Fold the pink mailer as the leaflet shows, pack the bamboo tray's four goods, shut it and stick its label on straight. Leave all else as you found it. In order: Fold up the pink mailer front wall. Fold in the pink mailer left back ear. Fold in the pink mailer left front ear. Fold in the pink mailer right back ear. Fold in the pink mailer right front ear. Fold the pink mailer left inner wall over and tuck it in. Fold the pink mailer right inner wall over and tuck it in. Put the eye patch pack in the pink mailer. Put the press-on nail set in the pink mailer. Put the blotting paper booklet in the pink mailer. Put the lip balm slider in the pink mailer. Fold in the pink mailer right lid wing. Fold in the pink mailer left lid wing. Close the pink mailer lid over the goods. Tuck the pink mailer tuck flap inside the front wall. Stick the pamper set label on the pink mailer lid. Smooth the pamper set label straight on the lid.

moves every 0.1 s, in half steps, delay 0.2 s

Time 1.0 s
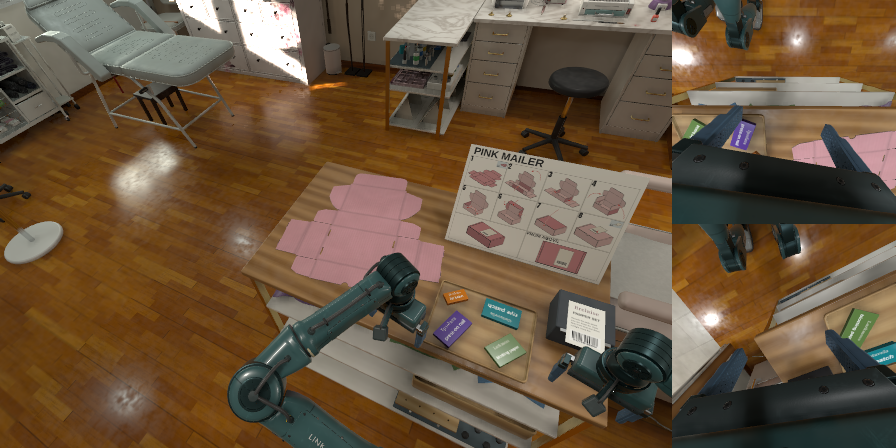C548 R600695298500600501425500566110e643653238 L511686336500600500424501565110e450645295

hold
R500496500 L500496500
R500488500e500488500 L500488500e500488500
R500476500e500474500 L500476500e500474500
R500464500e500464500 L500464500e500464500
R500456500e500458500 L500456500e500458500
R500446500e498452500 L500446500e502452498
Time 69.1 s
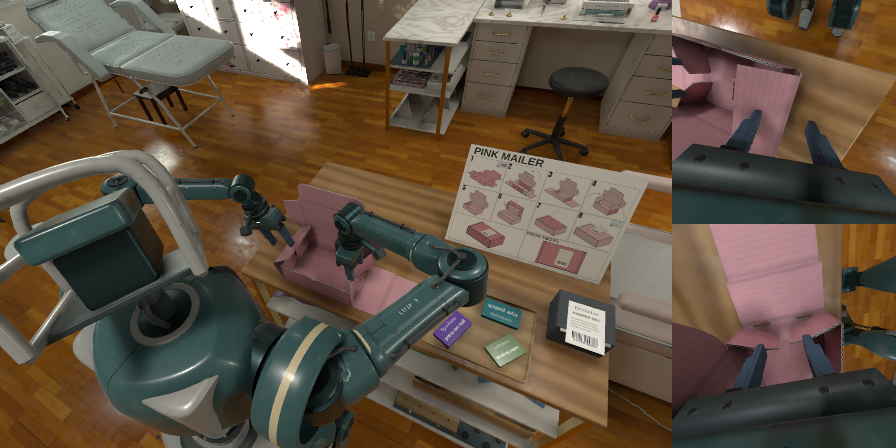C548 R491704390500600500455500411051e540635334 L440702413530594485415534541058e350640417

L498560502513500527483e553500512
L488580505518500541500
L477598511522498553484
R502504506498500500500 L504506506498500500500
L502504508500500502503
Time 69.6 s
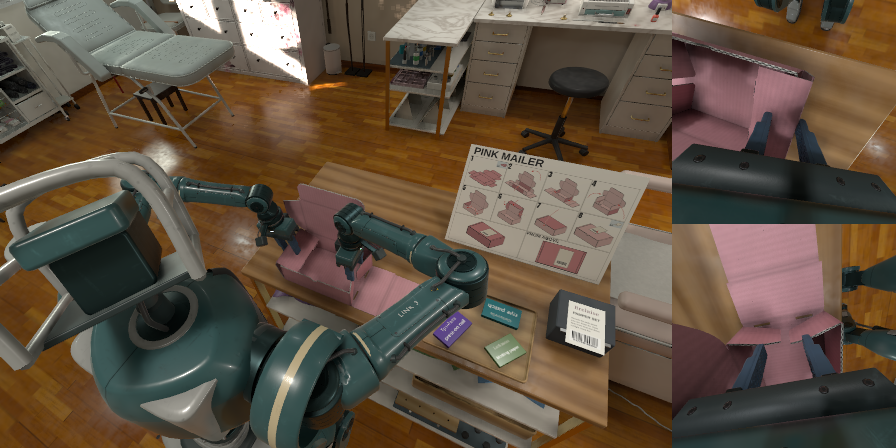C548 R491704389500600501455501411050e540635334 L444706412522597491413523543032e359639419

hold
hold
hold
L498508500502500502500
hold
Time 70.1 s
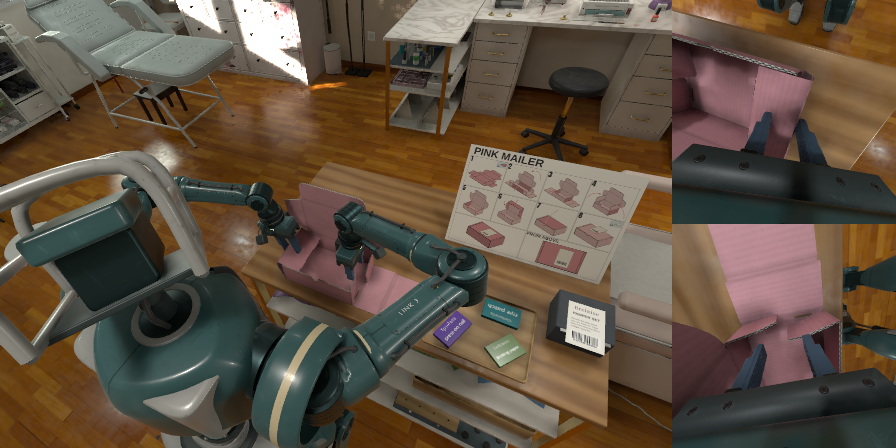C548 R491704390500600501454501411051e540635334 L445706413522597490413524543035e359639420

hold
hold
R508496498
R514488493
R527488487500504500500
R533494485
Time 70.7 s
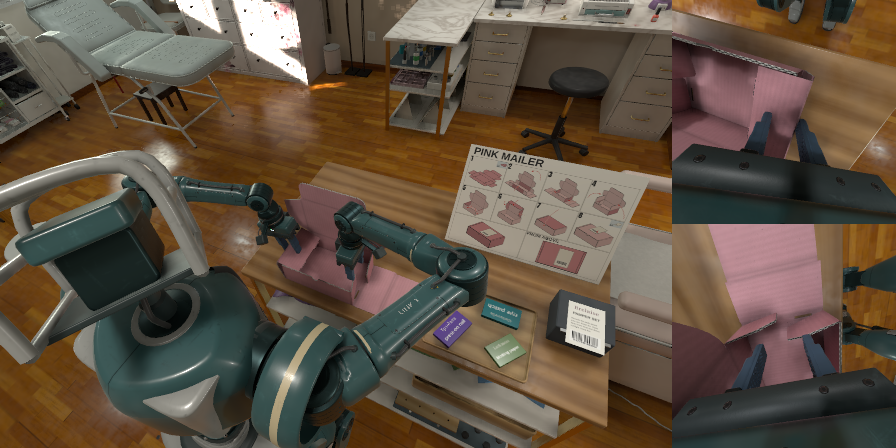C548 R492704390500600500455501411051e541634333 L445706413522597491413524543035e359639420

R523500489
hold
hold
hold
hold
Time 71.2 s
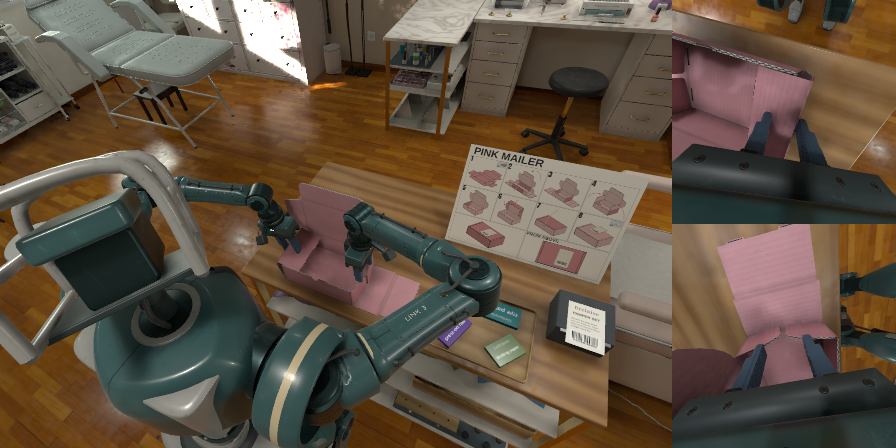C548 R497702387500600500453501412051e543634329 L445706413522597491413524543035e359639420

R500508502
R500516502500502502500
R502520500
R502518500 L500506502
L506500504498504502500
L514494507496506500515
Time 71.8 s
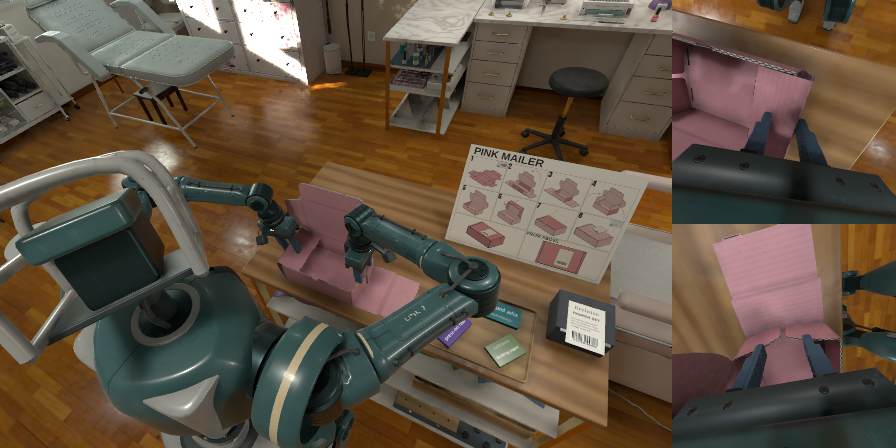C548 R497704387499600501452500412051e543635329 L445706413522597491413524543035e359639420

L520492505496504496500
R502516498498500500500 L520496499496502494517
L518506493496500492500
L518510491496500492500
L514508495496500494500
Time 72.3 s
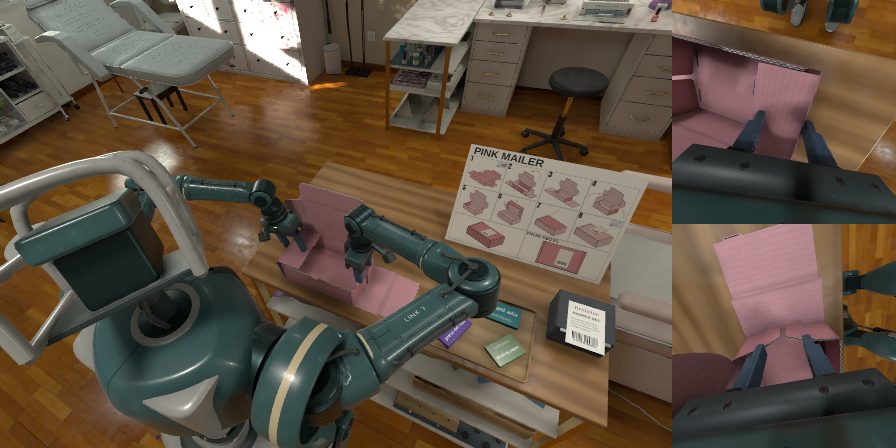C548 R497704387500600501452501412051e543635329 L448705413524596487415527545056e361640420

L508504498
hold
hold
hold
L502518502502500506497
L500536502505500512486
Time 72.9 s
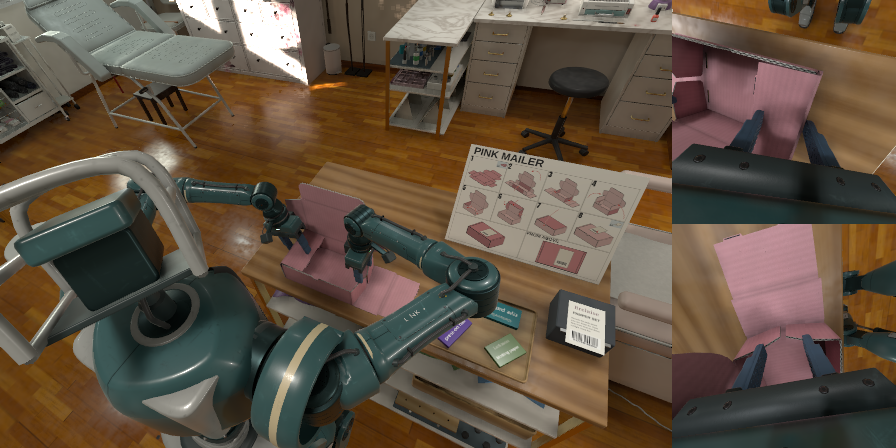C548 R497704387500600501452501412051e543635329 L450706412528595486416531544056e361641420

L496542504509500518500e534498504
L496542502513500523490
L494544506517500531490
L494544506519500533485
L494530506513500523500
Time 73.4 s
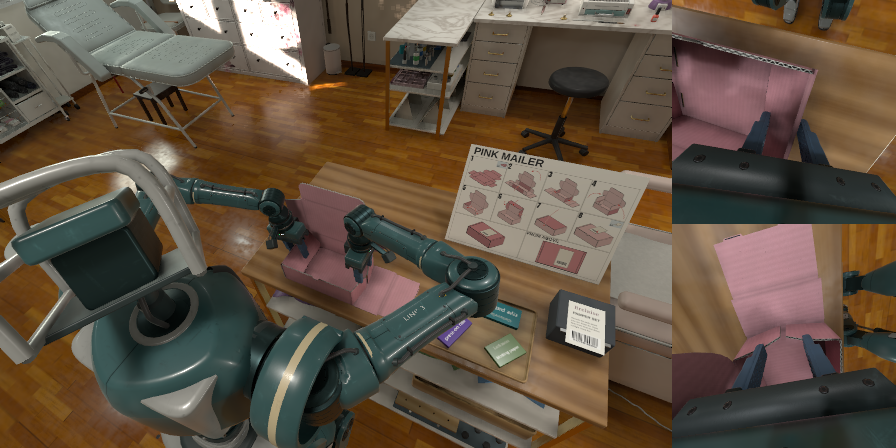C548 R497704387500600501452501412051e543635329 L448714413512599494412513546033e372641421

L494514504504500506486
L492504504
L494500502498500500493
L496500504500500502494
L498500502500500502495
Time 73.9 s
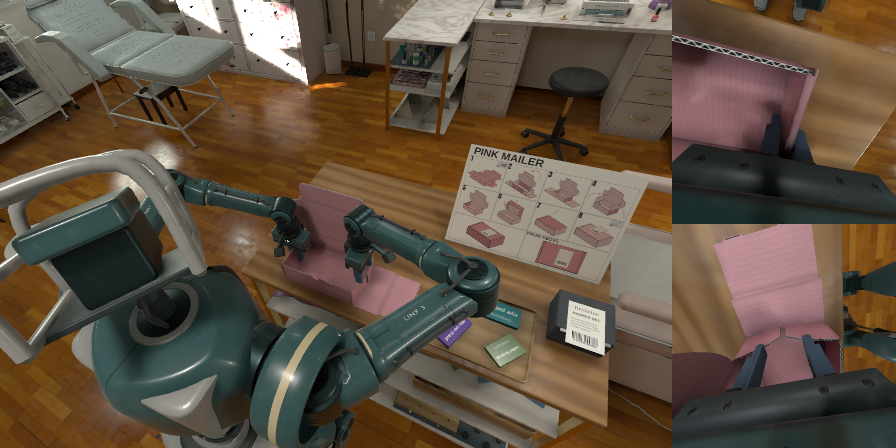C548 R497704387500600501452501412051e543635329 L446718414500600501411499547012e375641421

hold
hold
hold
hold
hold
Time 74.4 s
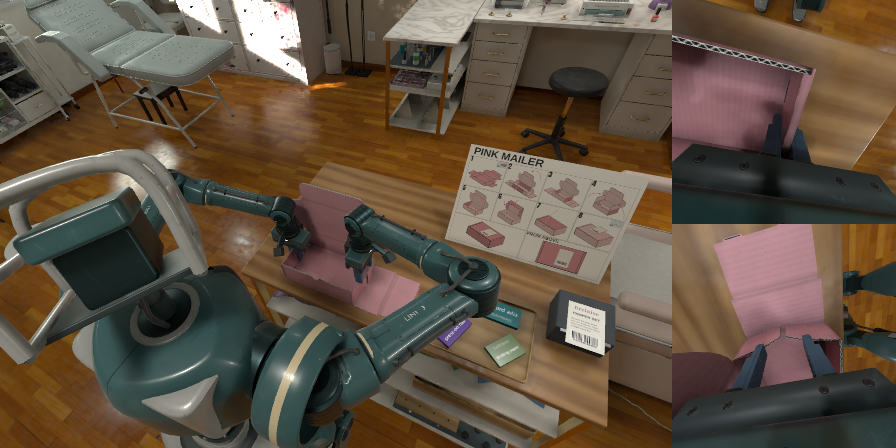C548 R497705387500600501452501412051e543635329 L446717414499600501412499547008e375641421

L498508502
L498514502
L498518502
L498526502
L496532502
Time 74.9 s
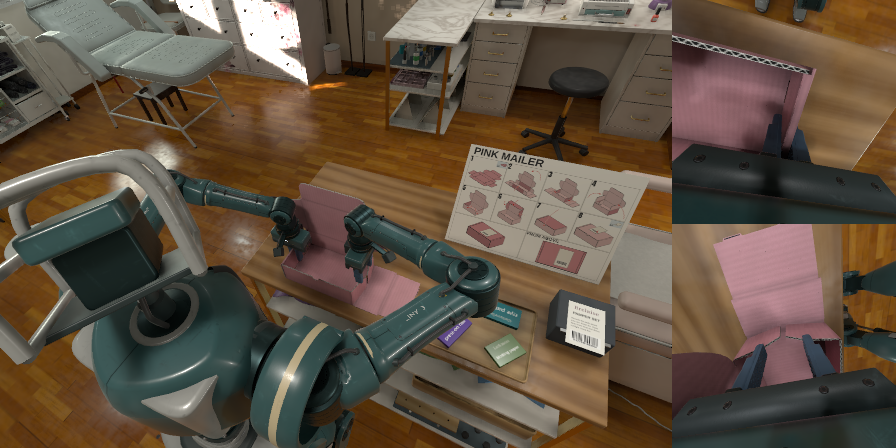C548 R497704387500600501452501412051e543635329 L446718414500600501411500547008e375641421

L496538502
L496540502
hold
hold
L496544502
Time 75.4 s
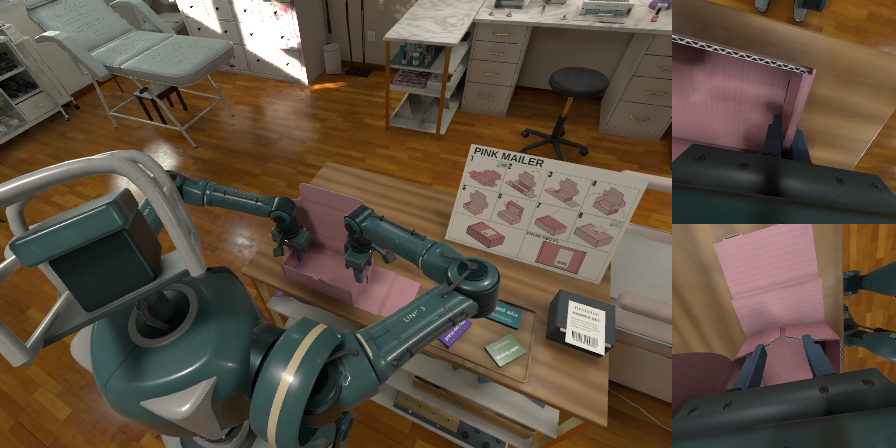C548 R497704387500600501452501412051e543635329 L446718414500600501411500547008e375642421

L496548502
hold
L496548502
hold
hold
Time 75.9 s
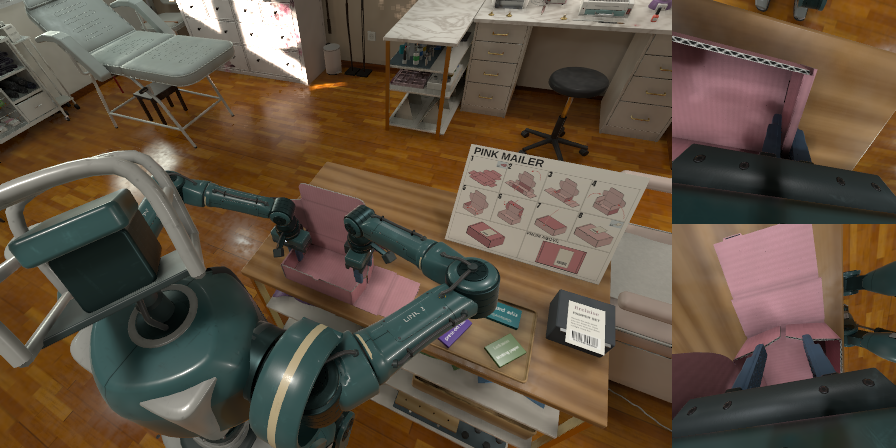C548 R497704387500600501452501412051e543635329 L446718414500600501411500547009e375642421

hold
L496524502e504500500
L496506502498500504510
L496502500498500504509
hold
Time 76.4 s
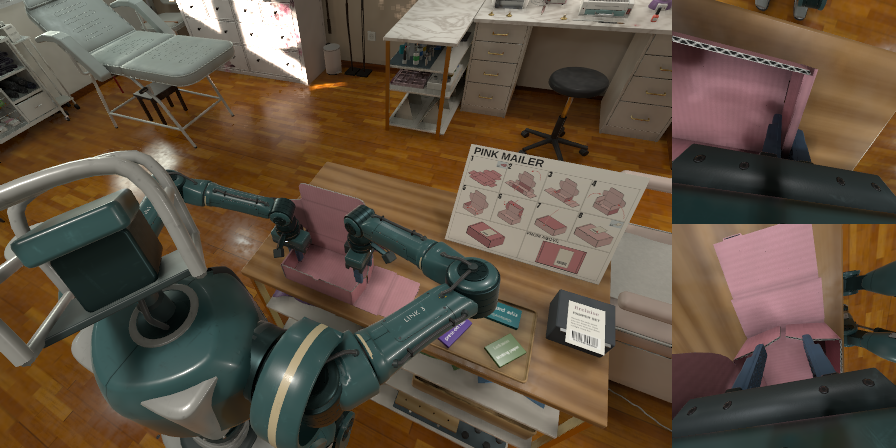C548 R497704387500600501452501412051e543635329 L446718414501600502411500547009e375641421

L500498502
L500494502
L502468502
L502438502
L502422502
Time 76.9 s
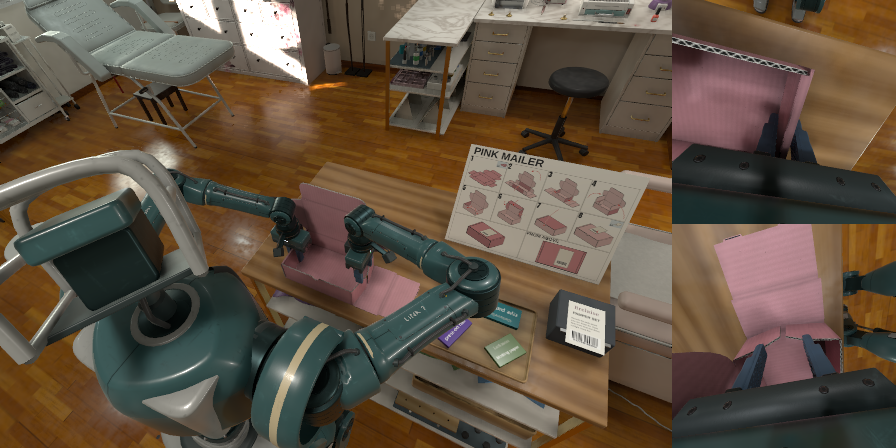C548 R497704387500600501452501412051e543635329 L445717414499600501412499547018e375641421

L500428502
L500456502
R500514498 L500484502
hold
L498502502502500502482
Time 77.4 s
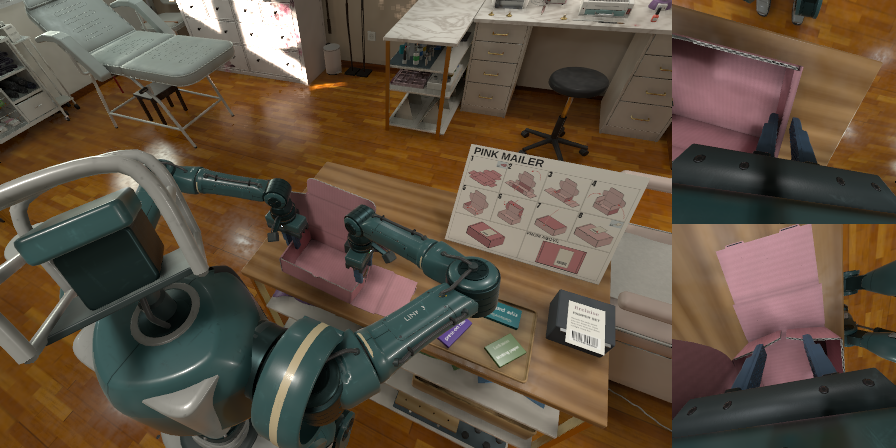C548 R497705387500600501452501412052e543635329 L446701414499600500412499547018e373633421

hold
hold
hold
L498502504
L500508504
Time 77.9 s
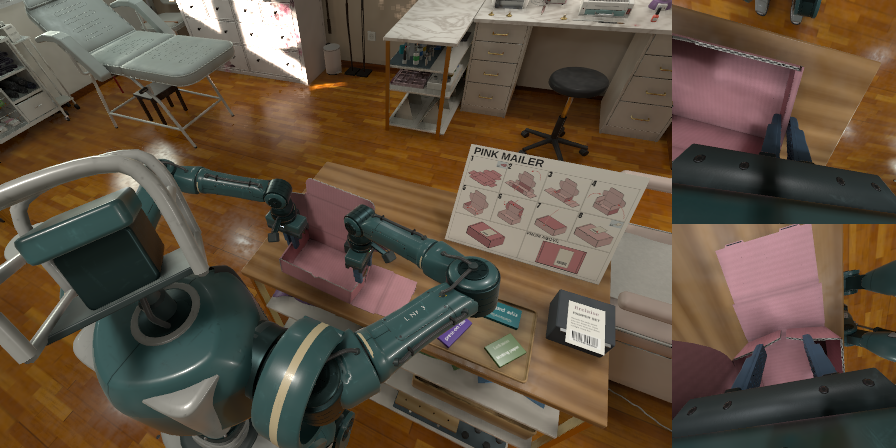C548 R497705388500600501452501412052e543635329 L446701414498600501412498547009e373633421

L500514504
L500516502
L502516502
L504518500
L506518498e502504500
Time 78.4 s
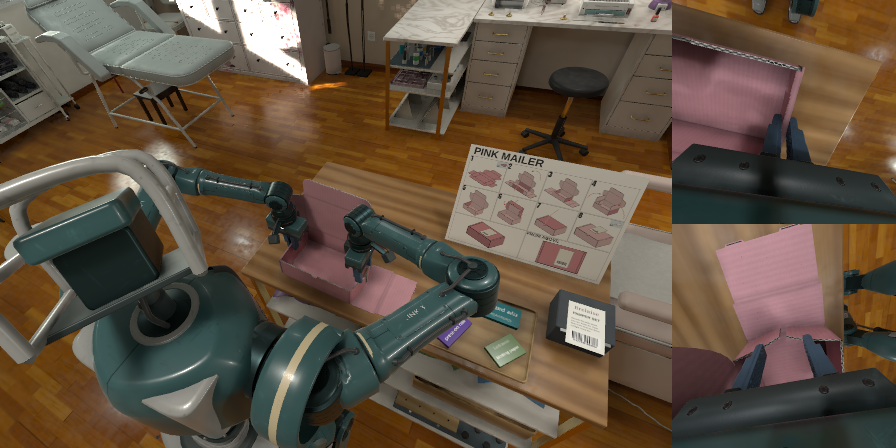C548 R497705388500600501452501412052e543635329 L445704414497600502412497547008e374634421

L506512498
hold
hold
L506484498
L506466496498500498518
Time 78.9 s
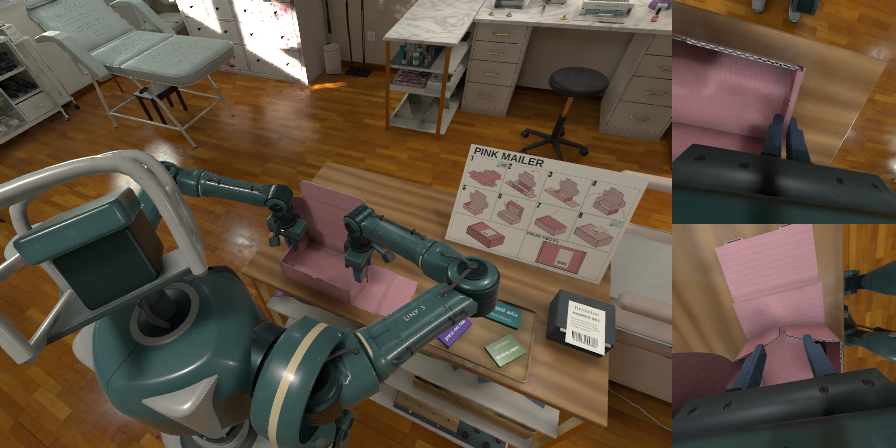C548 R497704388500600501452501412052e543635329 L445707415497600502412497547008e374635421

L504472498
hold
hold
L502506500
L502532500
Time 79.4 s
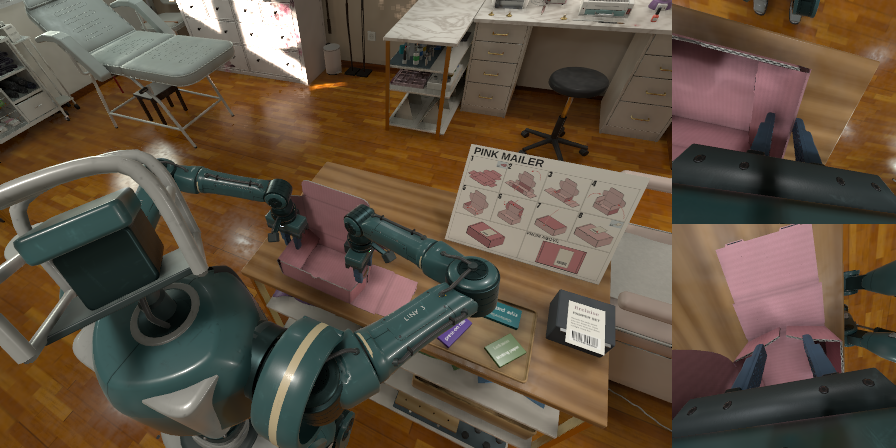C548 R497705388500600501452501412051e543635329 L445702414498600501412498547026e373633421

L500560502
L502574500
L500572500e506532498
L498548502e506520498
Le498506500
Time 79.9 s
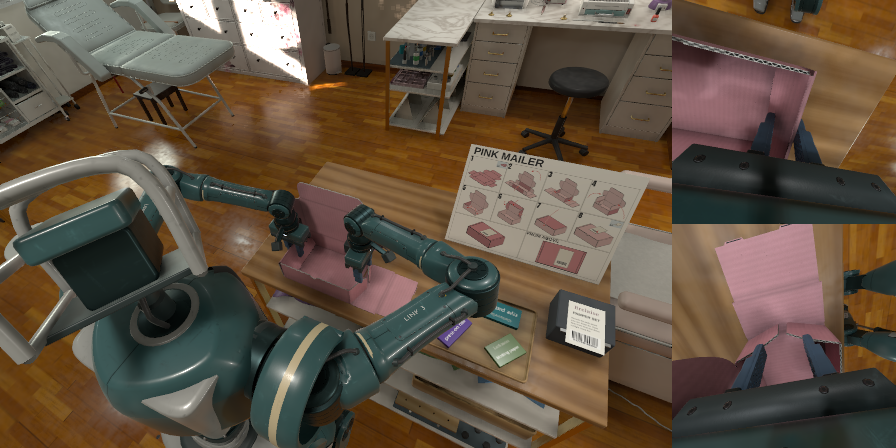C548 R497704388500600501452501412052e543635329 L446713414498600501412498547026e375638421

hold
L502502500500500500474
hold
L500502502
hold
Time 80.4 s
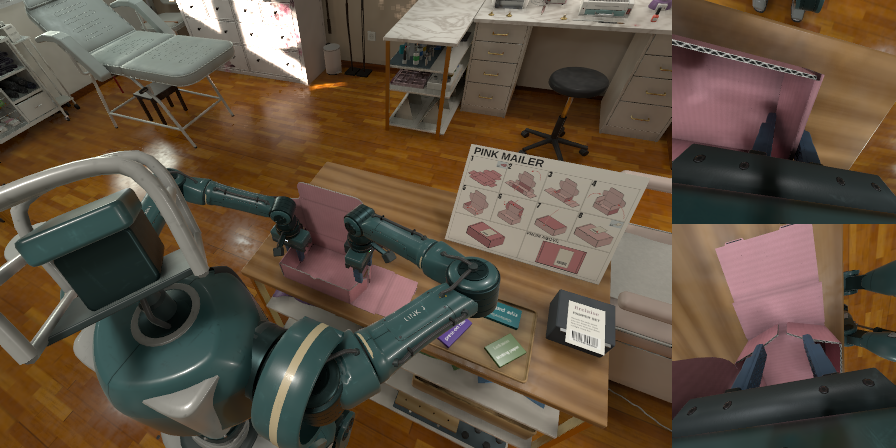C548 R497704388500600501452501412052e543635329 L445717414498600501412498547016e375641421

hold
hold
hold
hold
hold
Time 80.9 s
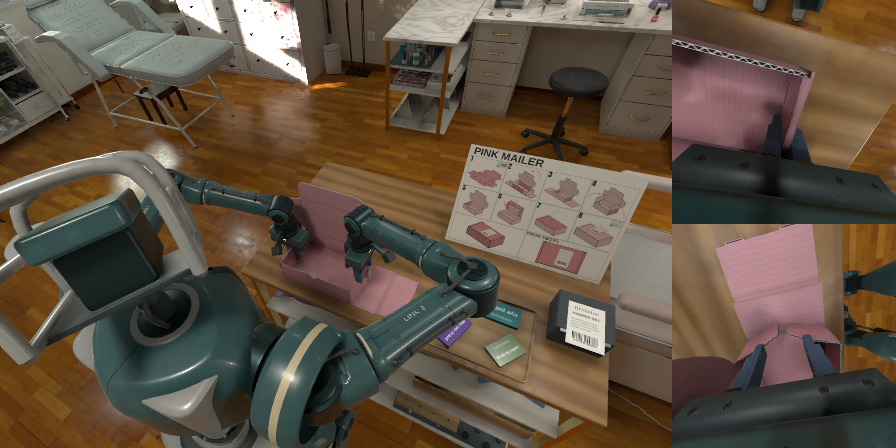C548 R497705387500600501452501412051e543635329 L445717415500600501412499547008e374641421

hold
hold
L508508496
L508516496
L506522496
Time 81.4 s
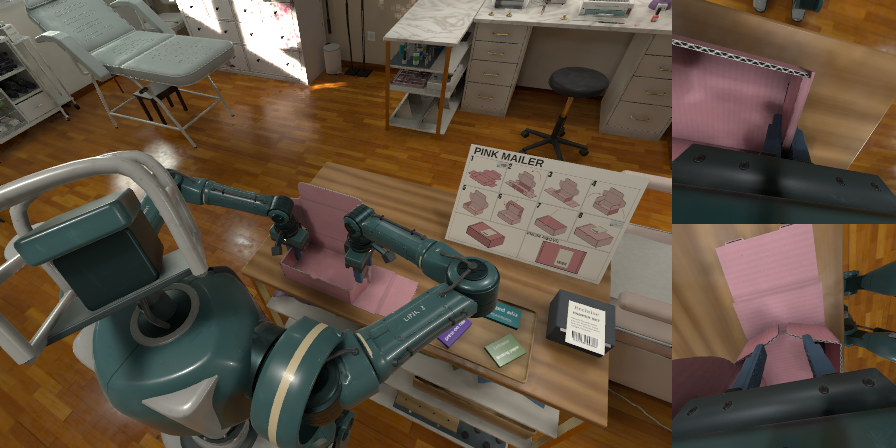C548 R497704387500600501452501412051e543635329 L445717415500600501412499547008e374641421

L506528496
L506536496
L506542496
hold
hold
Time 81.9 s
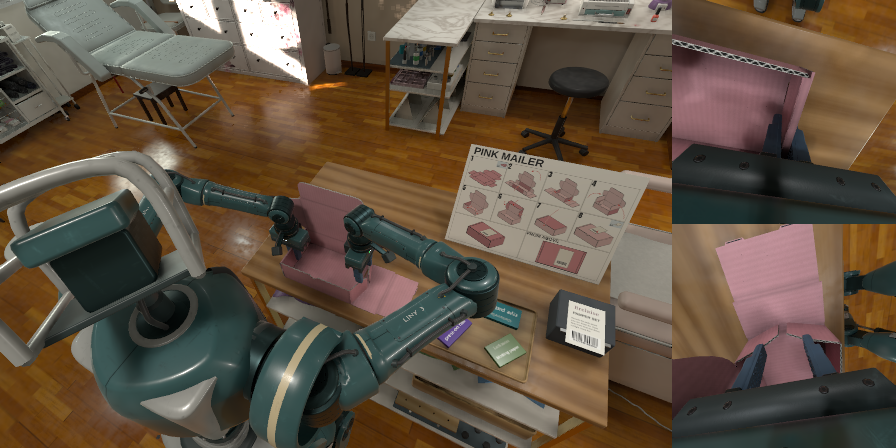C548 R497704387500600501452501412051e543635329 L445717415500600501412499547008e374641421

hold
L506546496
L506550496
L506550496
hold
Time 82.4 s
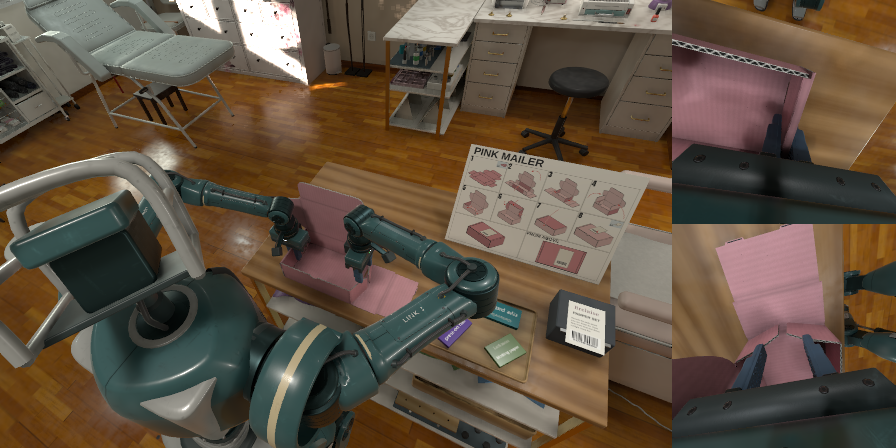C548 R497704387500600501452501412051e543636329 L445718415500600502412500547009e374642421

hold
L504522494
L504506494498500504510
L504502494498500504509
L504500496
hold
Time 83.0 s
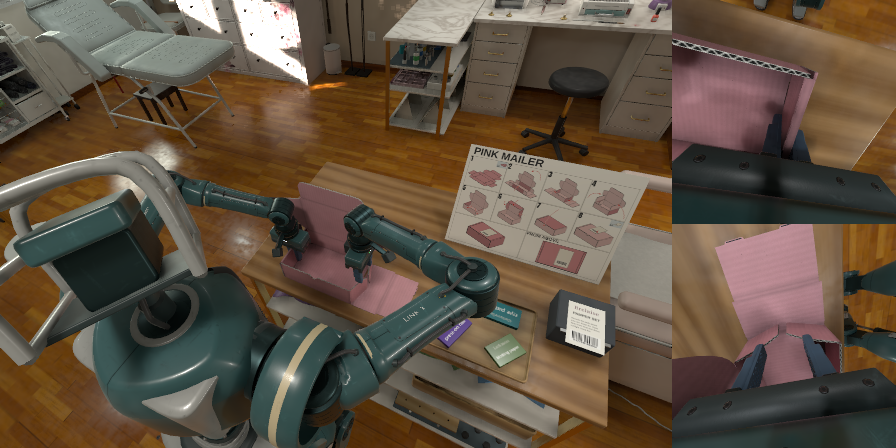C548 R497704387500600501452501412051e543636329 L445719415500600501412500547011e374642421

L502494502
L502468502e498476502
L502438502e492458504
Re498500504 L500422502
L500426500
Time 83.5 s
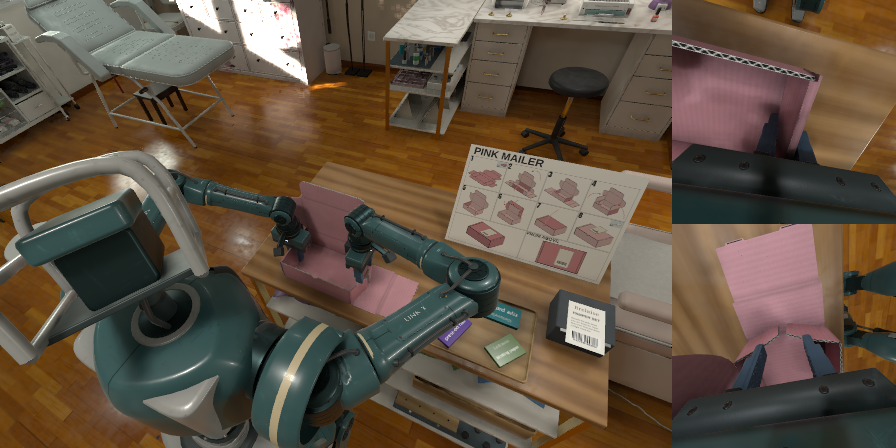C548 R497705387500600501452501412051e543636329 L446714414499600501412499547018e374637421

L500452500
L500484500
L500500502500498500497
hold
L502502502500500500492
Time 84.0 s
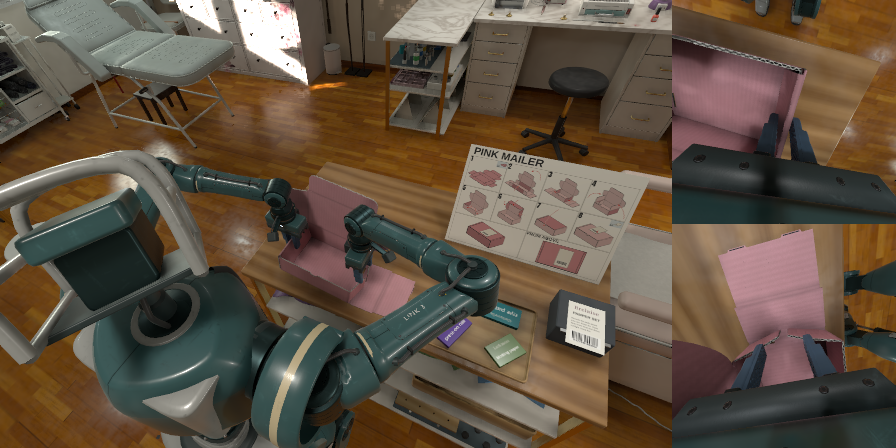C548 R497705388500600501452501412052e543635329 L446701414499600501412499547018e373632421

L502502502500500500492
L502502500500500500494
L504500500500500498494
L504506500498500496494
L504512500
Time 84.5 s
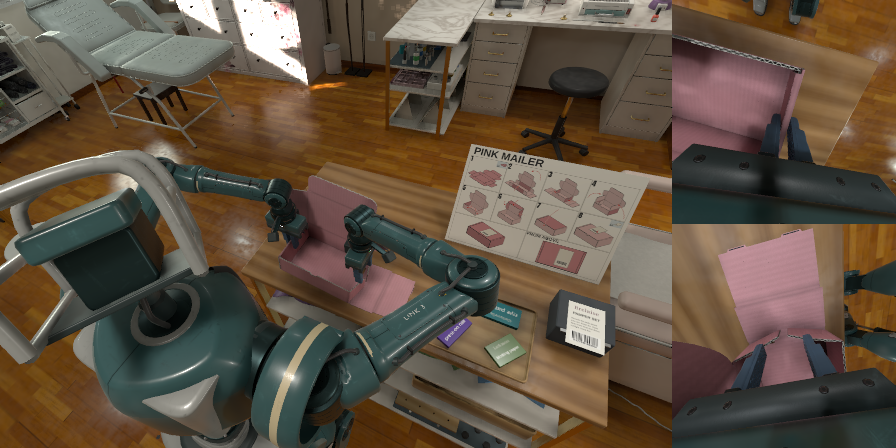C548 R497705388500600501452501412052e543635329 L445702414497600502412497547011e374632421

L504516498
L506516498
L506516498
L506516498
hold
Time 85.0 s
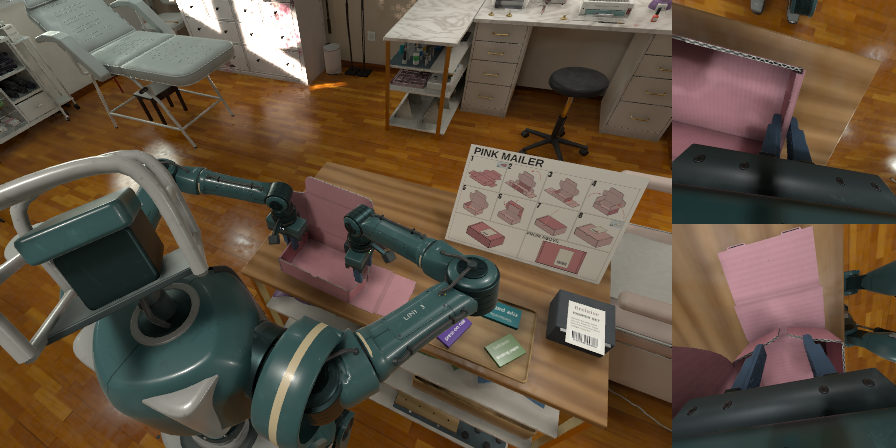C548 R497705388500600501452501412052e543635329 L445705414497600502412496547009e374633421

hold
hold
L508482496
L508466496498500496517
L506470498
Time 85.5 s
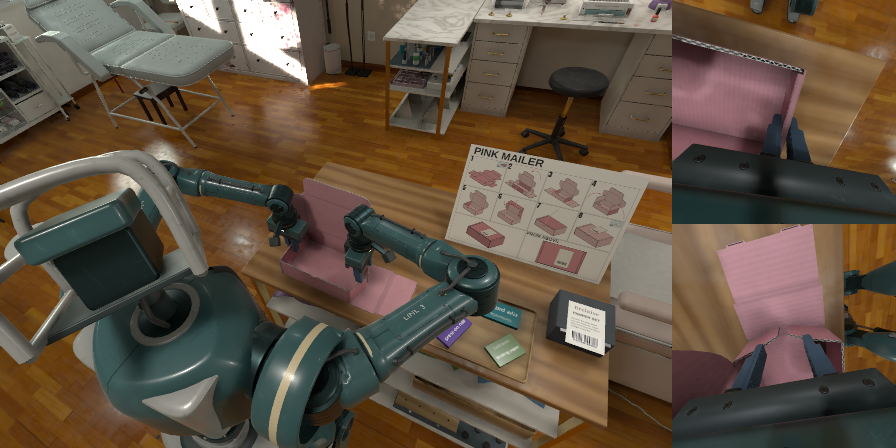C548 R497704388500600501452501412052e543634329 L445707415497600502412496547009e374634421

hold
hold
L498508502
L500532500
L500560500
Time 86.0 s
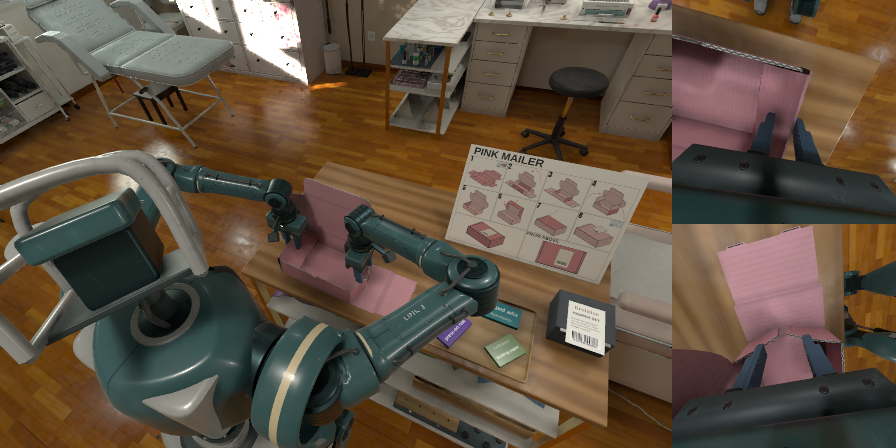C548 R497705387500600501452501412051e543635329 L446702414498600501412498547026e374632421

L500574500
L502572500
L500558500498500500500
hold
hold
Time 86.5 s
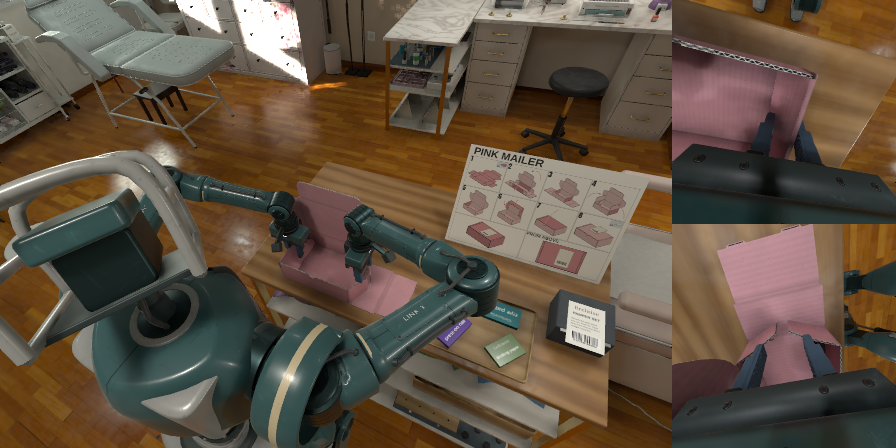C548 R497704388500600501452501412051e543634329 L445716414498600501412498547026e375641421

L500500500500500500490
L500500500500500500490
L502500500500500500490
L506502498500500500491
L506502498500500500492
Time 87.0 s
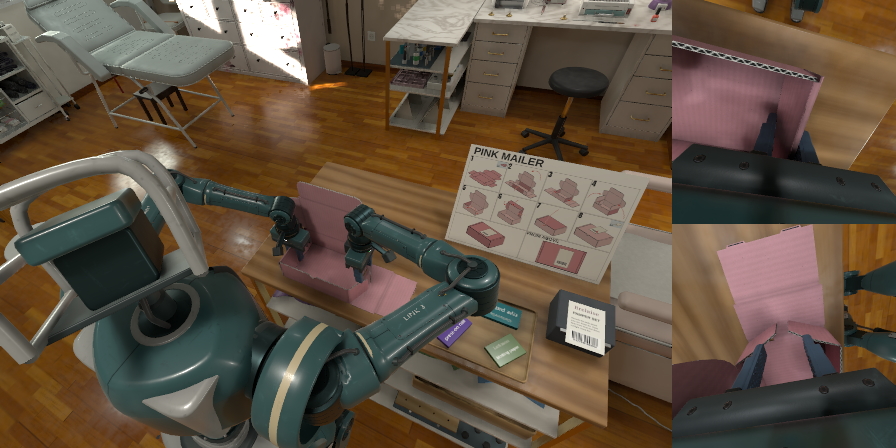C548 R497705387500600501452501412051e543635329 L445717415499600501412498547017e374641421

L506502498500500500494
L506500496502500500495
L508500496502500502495
hold
hold
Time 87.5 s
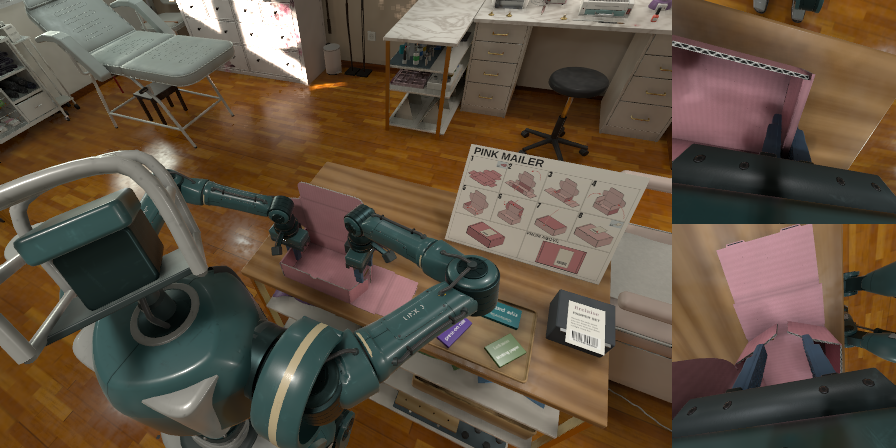C548 R497705387501600501452501412050e543634329 L444717415499600501412499547009e374641421

hold
hold
hold
L506502498500500500504
L502504500
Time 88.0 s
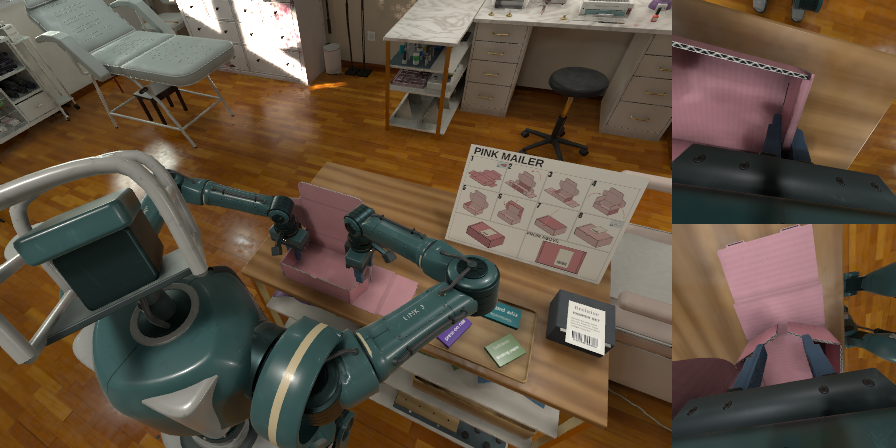C548 R497705387501600501452501412050e543634329 L444717415499600501412499547008e374641421

L500502500
L496502502
L496508502
L498514502
L498520502
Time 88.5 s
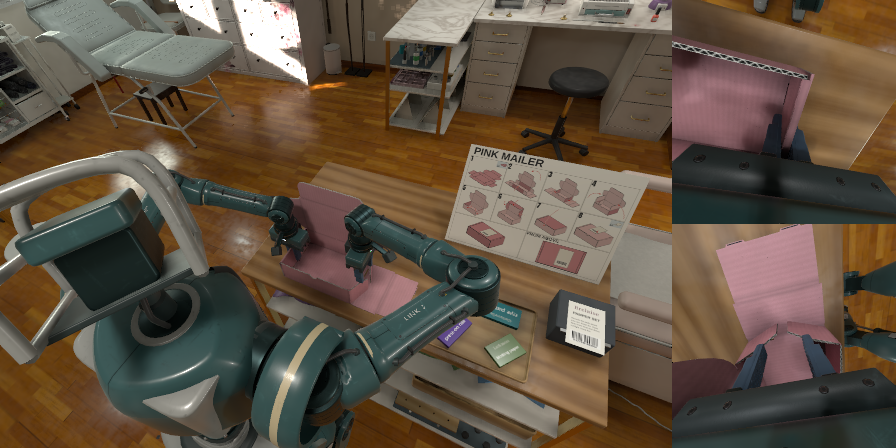C548 R497705387500600501452501412050e543634329 L444718415500600500412500547008e373641421

L496526502
L496532502
L496538502e508512498
L496544502e510512498
L496544502500498504504
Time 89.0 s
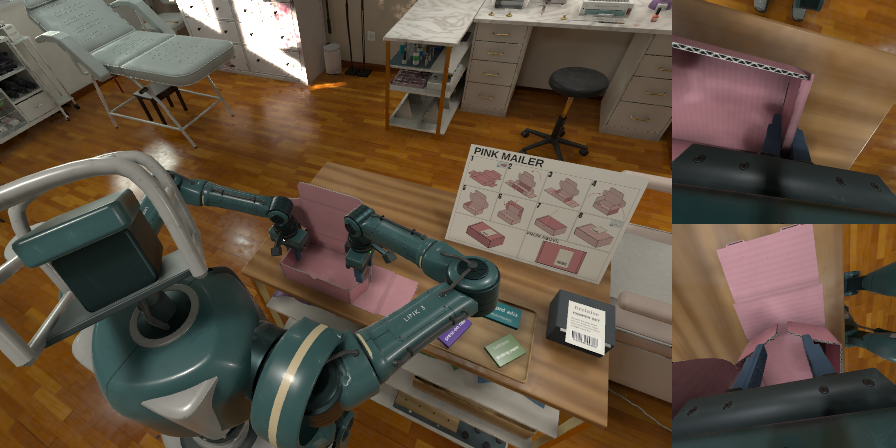C548 R497705387501600501452501412050e543634329 L444718415500600501412500547009e373642421

L496540502
hold
hold
hold
hold
hold
